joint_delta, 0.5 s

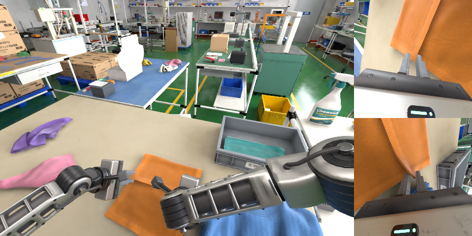R joints 82 -12 -125 89 -141 76 35, 427 90 40, 68 0 -73, 73 -1 68, 16. L joints -23 42 3 119 -142 47 -67, 405 312 38, 68 -18 -71, -73 -17 -66, 16. Torso joints 449. Base. Head 20 34. Camera 124 30 541, 77 28 -57, 34 -94 0

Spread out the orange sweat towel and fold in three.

R535521567599587545486506 L454553546602509629555504 B500500500
